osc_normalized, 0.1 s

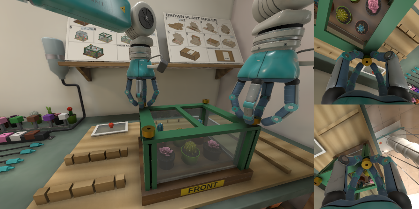R 324 -273 1018, 0 0 -100, -33 94 0, 28, tips 0 -23 123, 20 0 123, 0 19 124, -21 0 124. L 492 -50 1017, 0 0 -100, -96 27 0, 28, tips 0 21 123, 19 0 123, 0 -20 122, -22 0 123. Base. Camera 167 -21 1109, 93 -22 -29, -23 -97 0

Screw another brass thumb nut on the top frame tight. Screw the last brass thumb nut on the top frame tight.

[-0.001, 0.002, 0.004, -0.002, 0.004, 0.320, 0.47, 0.000, 0.007, 0.000, -0.005, 0.000, 0.006, 0.000, 0.000, 0.000, 0.000, 0.000, 0.000, 0.000, -0.003, 0.002, 0.002, 0.000, 0.345, 0.47, 0.000, 0.000, 0.000, 0.000, 0.000, 0.000, 0.000, 0.004, -0.007, 0.000, 0.000, 0.000, 0.000, 0.000, 0.000]
